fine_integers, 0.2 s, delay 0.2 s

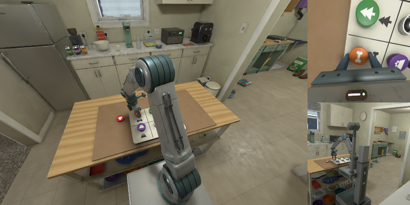R 526 85 55, 4 -16 -99, -97 -26 0, 58. Base. Camera 0 124 652, 69 -22 -69, -30 -95 0
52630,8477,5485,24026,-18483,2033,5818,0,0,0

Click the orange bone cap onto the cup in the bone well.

52644,8471,5384,24081,-18518,1869,7417,10,-2,-1
